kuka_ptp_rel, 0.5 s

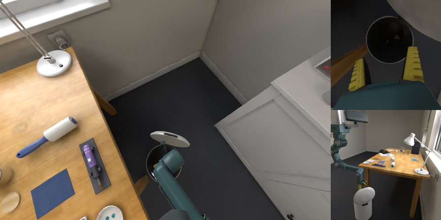R joints -1 -47 52 79 7 -79 3, 239 -26 503, 8 13 -99, -4 -99 -13, 92. Torso joints 187. Base. Camera 244 -34 1278, 29 -22 -93, -61 -79 0

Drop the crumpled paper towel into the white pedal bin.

END
